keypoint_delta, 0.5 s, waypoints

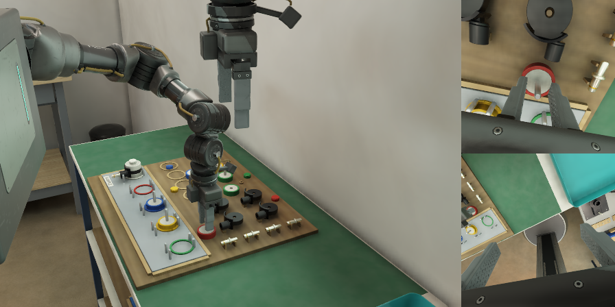R 0 231 673, 0 100 0, 21 0 -98, 110. L -72 668 1021, 0 100 0, 44 0 -90, 30. Base. Camera 1539, -1 42 91, 100 1 0

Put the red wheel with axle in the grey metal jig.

R500500500 L500500500487500527513500473 B500500500
